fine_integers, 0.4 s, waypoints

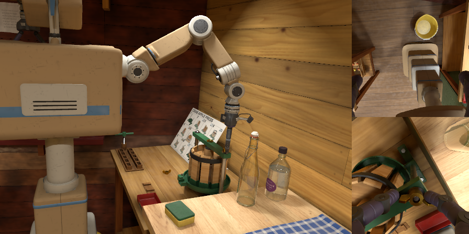R -118 -646 1079, 0 0 -100, -84 54 0, 34, tips 0 -23 146, 0 27 147. L 390 123 1392, 0 0 -100, 0 -100 0, 126, tips 0 75 146, 0 -74 147. Base. Camera -1060 -62 1476, 91 -34 -25, -33 -94 6
-11822,-64621,107850,-15065,27517,-18,3360,0,-2349,14574,0,2671,14696,39042,12348,139196,-31400,5,24,12610,0,7455,14602,0,-7406,14654,0,0,0

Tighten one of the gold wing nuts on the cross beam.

-11976,-63735,107826,-15325,27404,143,1551,0,-1940,14466,0,1547,14427,39056,12269,139198,-31389,4,26,12610,0,7455,14602,0,-7406,14654,4,0,4
